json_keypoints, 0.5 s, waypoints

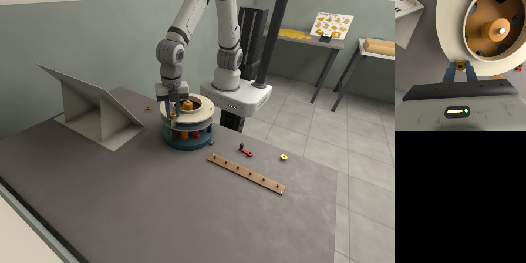R 549 39 166, 0 0 -100, -80 61 0, 24. Base. Camera 993 458 578, -64 -44 -63, -59 80 5
{"arm": {"points": [548.8, 39.0, 286.5, 566.7, 25.8, 166.5, 531.7, 52.6, 166.4]}, "base": [0.0, 0.0, 0.000]}

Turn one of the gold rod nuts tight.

{"arm": {"points": [549.1, 39.0, 286.1, 552.5, 29.4, 166.2, 546.6, 48.5, 166.1]}}
